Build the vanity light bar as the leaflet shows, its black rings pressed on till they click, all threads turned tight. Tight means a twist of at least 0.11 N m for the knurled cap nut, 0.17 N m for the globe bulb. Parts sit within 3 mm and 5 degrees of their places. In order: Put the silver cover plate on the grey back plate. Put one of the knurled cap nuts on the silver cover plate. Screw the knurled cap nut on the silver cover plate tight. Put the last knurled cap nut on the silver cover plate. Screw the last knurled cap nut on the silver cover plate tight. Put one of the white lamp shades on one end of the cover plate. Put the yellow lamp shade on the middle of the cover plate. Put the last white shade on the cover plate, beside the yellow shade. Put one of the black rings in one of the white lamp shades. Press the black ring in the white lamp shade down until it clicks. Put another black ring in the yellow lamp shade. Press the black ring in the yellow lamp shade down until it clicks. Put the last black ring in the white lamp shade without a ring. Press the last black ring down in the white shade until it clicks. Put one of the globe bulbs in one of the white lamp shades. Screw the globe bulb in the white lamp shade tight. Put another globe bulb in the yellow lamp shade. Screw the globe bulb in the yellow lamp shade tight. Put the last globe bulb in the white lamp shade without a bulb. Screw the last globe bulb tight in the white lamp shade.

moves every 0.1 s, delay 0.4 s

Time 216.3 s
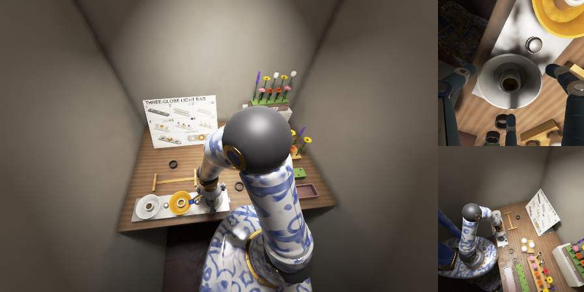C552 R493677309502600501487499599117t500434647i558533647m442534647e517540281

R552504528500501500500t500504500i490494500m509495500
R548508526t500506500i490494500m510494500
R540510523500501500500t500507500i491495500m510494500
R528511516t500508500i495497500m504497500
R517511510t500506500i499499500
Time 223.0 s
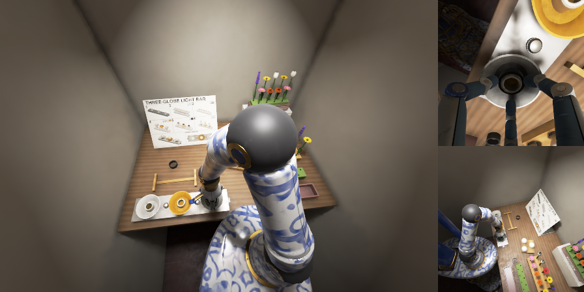C553 R493678308500600500488500599043t500470646i526515647m474515647e517541283

Rt500506498i493496497m507496497
R500503500t500502500i497499500m502499500
R500505501t500509497i488493495m511493495
R500505501t500498502i503502502m497502502
R500505500
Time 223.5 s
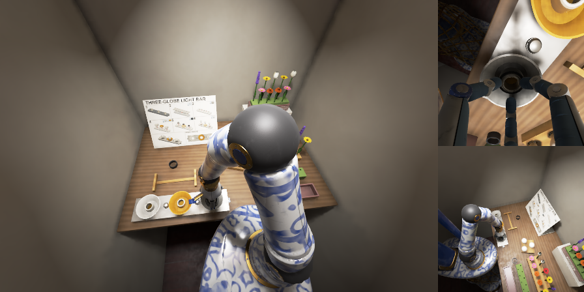C553 R493677308500600500488500599033t500475646i521512646m479512646e517541282

R500506500m493504503
R500507500t500498500i504502501
R500506500
R501506500
R501509500
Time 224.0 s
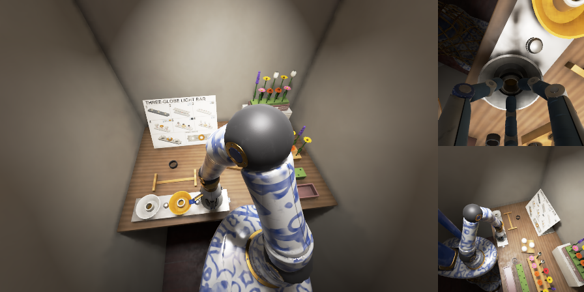C552 R493680308500600500488500599032t500475647i520512646m479512646e515542284

R500511499i502501501m499501501
R500512499499500500500
R500513499i501501501
Rt500506498i494497498m507497498
R500513499t500512495i486492494m515492494
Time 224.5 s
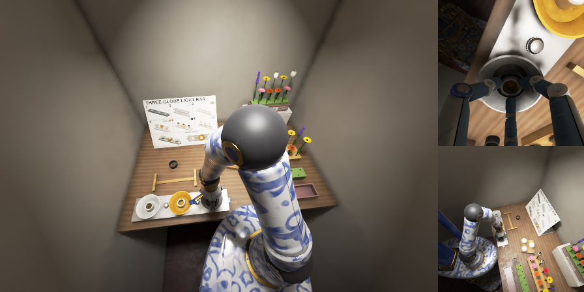C552 R493681308500600500488500599033t500475646i521512645m479512645e514543285

Rt500519491i477487488m523487488
Rt500516494i481489491m519489491
R500511501t500510496i487492495m513493495
R501507500t500503499i496497499m504498499
R501502500t500499500i500501500m500501500
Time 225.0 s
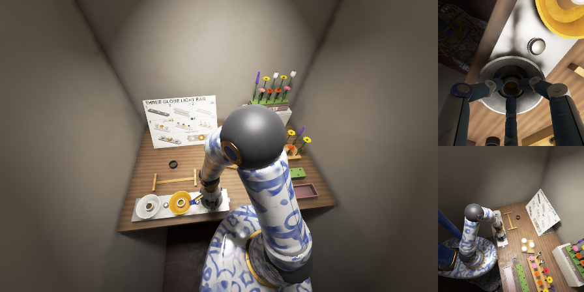C552 R492681308500600500488500599028t500478644i519511643m482511643e514544286

R501498500i501501500m499501500
R501492500t500498500i502501500m498501500
R501485500t500497500i502501500m497501500
R500482500t500491501i508504502m492505502
R500488500t500490501i510505502m490506502
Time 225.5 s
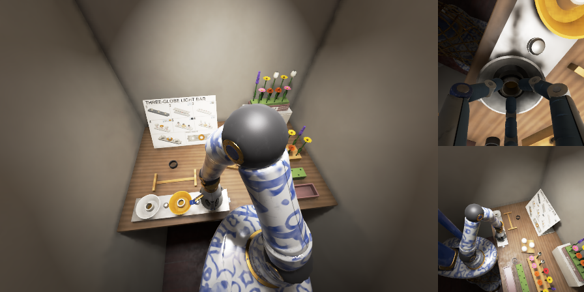C553 R493681308500600500488500599029t500477645i519511644m481511644e515543285

R500496500t500491501i509505502m491505502
Rt500494501
Ri503502501m497502501
R501501500t500496501i504502501m496502501
R505496502500499500500
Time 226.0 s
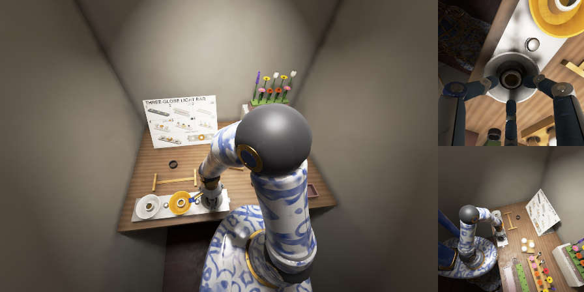C552 R493674308500600500488500599050t500466645i528516646m472517645e519539280

R512491505500497500500
R525490510500494500500i501501500
R537494516500492499500
R547498521500491499500
R554501523500490499500
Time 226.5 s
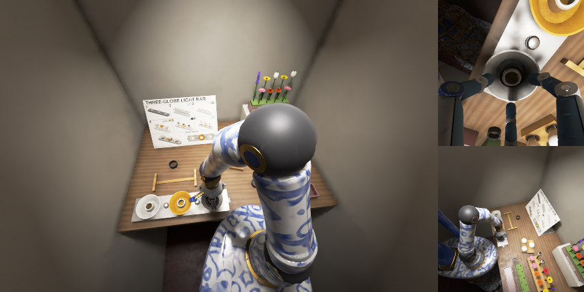C553 R494673308500600500487500599060t500461647i533519647m467519647e520539280

R558504524500489499500
R559506525500488499500
R559508525501488499500
R557509524501489499500
R551511522500490499500
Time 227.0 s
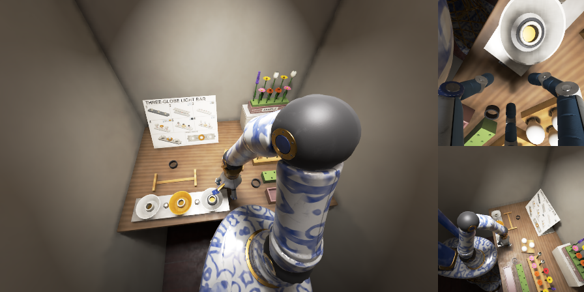C552 R519671319500600499470501595062t500461647i534519647m467519647e534537283

R542513519500491499500
R530513514501494499500
R518512508501496499500
R508508503
R503504501
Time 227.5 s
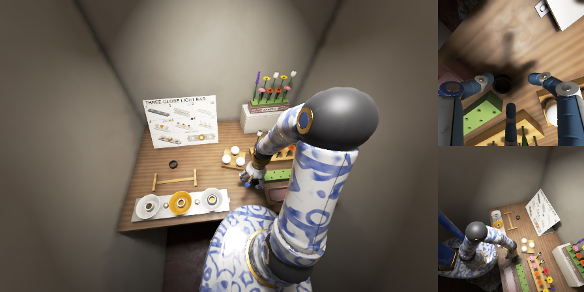C553 R546675331500600499452500588062t500461647i534519647m467519647e547541292

hold
R500501500500500500500
hold
hold
R499505500
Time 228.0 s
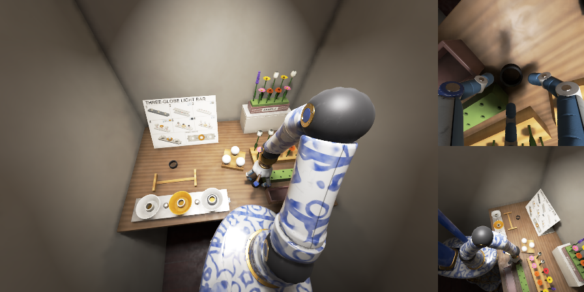C552 R551678333500600500449500586062t500461647i534519647m467519647e550543296

R499510500
R500515500
R500517500t500503500i498499500m502499500
R500518500t500504499i495497499m505497499
R500518500t500502500i498499500m502499500
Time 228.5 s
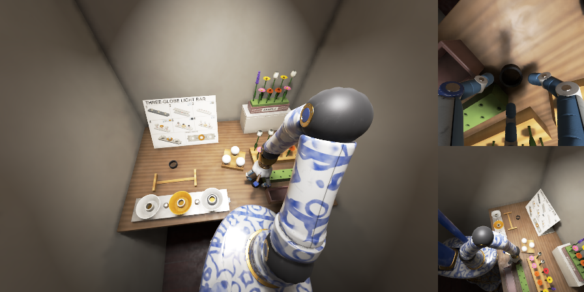C552 R551680334500600500449500586062t500461647i534519647m467519647e550544298

R500515500t500505500i496497500m504498500
R500511500i496498500m504498500
Rt500505500
Rt500505500i496498500m504498500
Rt500505500i496498500m504498500
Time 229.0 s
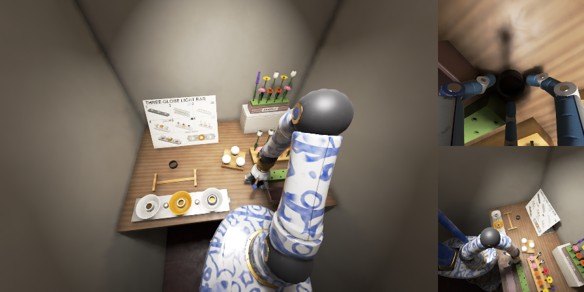C553 R551688333500600500449500586054t500464646i531518647m470517646e550549305

Rt500501500i499499500m500499500
Rt500504498i494496498m506496498
Rt500508497i489493496m511493496
R500500500t500511496i486492494m514492494
R498494499
R494486498m513493495
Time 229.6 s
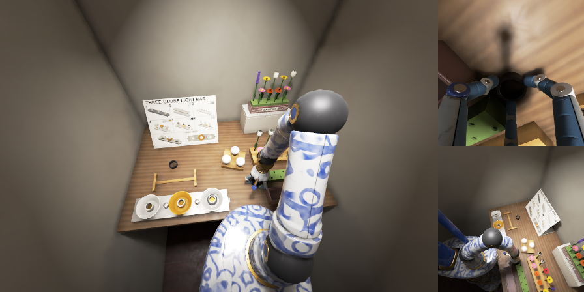C553 R551689334500600500449500586046t500469647i527516647m473516647e550550306

R483482495
R470482491
R457483487
R447483483
R442485482500500501500
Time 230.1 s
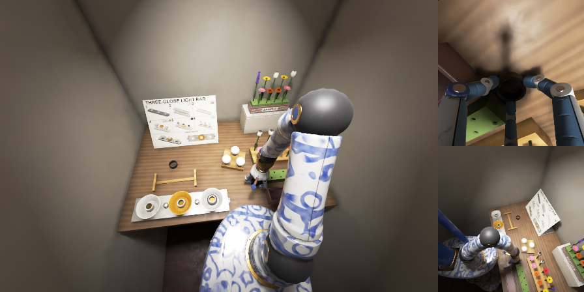C552 R548684333500600500449500586043t500470646i526515646m475514646e548546301

R440488482
R440490481
R439490481
R439491481
R438492482
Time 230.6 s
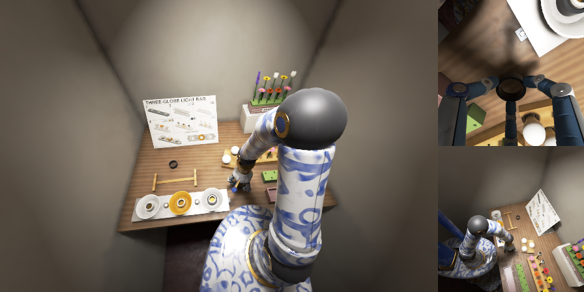C552 R521676324501600501449500586043t500470646i526515646m475514646e533540290

R438493482500501501500
R438493482
R439495481
R440497482
R446499484i488492495
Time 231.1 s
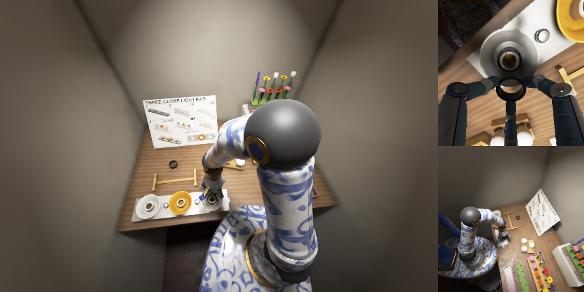C553 R490671314501600501449500586043t500470646i526515646m475514646e520540281

R455501487
R468505490
R480508494
R490507497
hold
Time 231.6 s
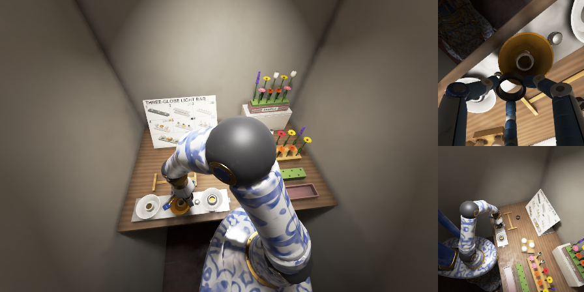C552 R461669305501600500450500586043t500470646i526515646m475515646e507544278

R500501500500500501500
hold
hold
R501505500
R501509500
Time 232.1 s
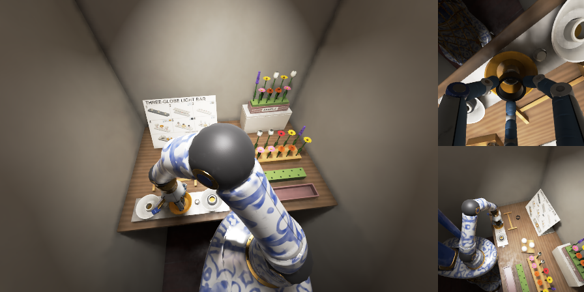C552 R455671303500600500450500586043t500470646i526515646m475515646e503546279

R500512501
R500514501
R500513500
R500512500
R500510500
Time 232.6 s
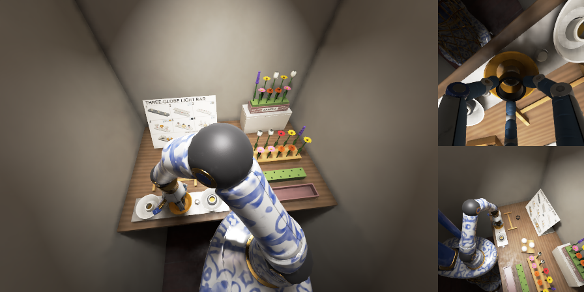C553 R456674303500600500450500586043t500470646i526515646m475515646e502547280

R500510500
R500510500
R500509500t500508498i491494497m509495497
R500507500t500503499i497498499m503498499
R500506500t500499500i501500500m499500500
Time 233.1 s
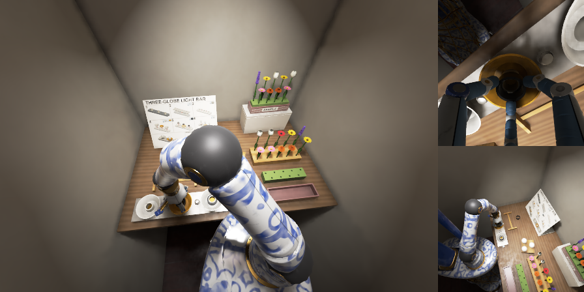C553 R455679303500600500450500586043t500470646i526515646m475515646e499550281

Rt500499500i501501500m499501500
R501501500t500498500i501501500m499501500
R501497500t500498500i502501500m498501500
R500493500t500498500m498501500
R500491500499500500500m498501500
